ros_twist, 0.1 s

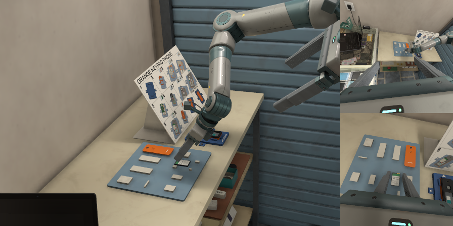R 616 -407 901, 44 -36 -82, -63 -78 0, 43. L 515 111 1360, 38 -65 -66, -61 -71 35, 128. Base. Camera 996 878 1757, -24 -86 -46, -95 30 -8

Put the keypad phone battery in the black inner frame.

right_twist: {linear: {x: -0.005, y: 0.001, z: -0.046}, angular: {x: 0.00, y: 0.00, z: 0.00}}
right_gripper: {position: 0.043}
left_twist: {linear: {x: 0.000, y: 0.000, z: 0.000}, angular: {x: 0.00, y: 0.00, z: 0.00}}
left_gripper: {position: 0.128}
cmd_vel: {linear: {x: 0.000, y: 0.000}, angular: {z: 0.00}}
